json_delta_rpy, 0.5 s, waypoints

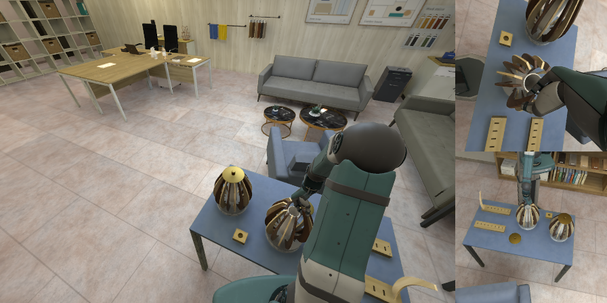R 404 -196 1097, -52 -31 -80, 69 41 -60, 3, tips 15 33 124, 15 62 125, 6 41 63. Base. Camera 24 168 1820, 75 -4 -66, -6 -100 0

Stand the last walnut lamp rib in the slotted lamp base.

{"arm": {"position": {"x": -2.4, "y": 0.2, "z": -7.5}, "rotation": {"roll": 0.0, "pitch": 0.0, "yaw": -0.5}, "grip": 0.00, "thumb": {"thumb_x": 1.1, "thumb_y": 12.2, "thumb_z": -3.8}, "index": {"index_x": 1.9, "index_y": -12.9, "index_z": -3.9}, "middle": {"middle_x": 0.1, "middle_y": 0.4, "middle_z": -0.1}}}
